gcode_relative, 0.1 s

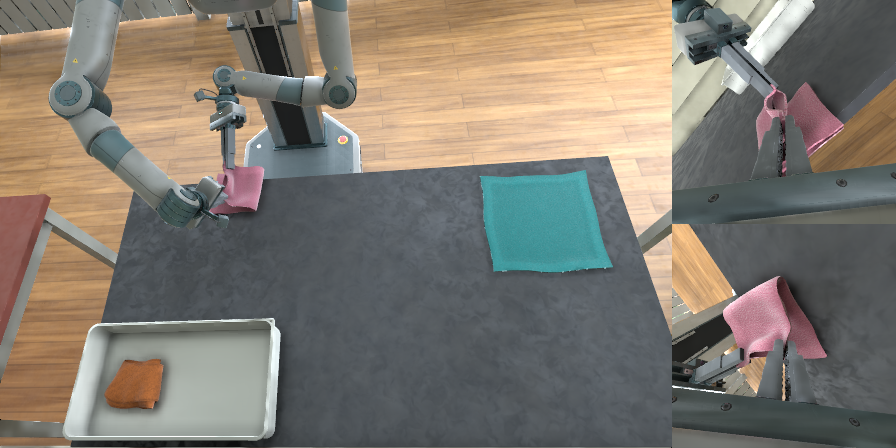R 563 -82 70, -57 0 -82, 63 -64 -44, 4. L 451 -76 64, 93 0 -36, -22 -78 -58, 5. Base. Camera 1167 357 1056, -45 -11 -89, 0 99 -12

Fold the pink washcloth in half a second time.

T1 G91 G1 X0.9 Y-4.3 Z-4.3 A2.4 B-0.3 C2.9 S2.1
T2 G91 G1 X0.3 Y-4.4 Z-3.5 A3.4 B0.1 C-1.4 S3.6
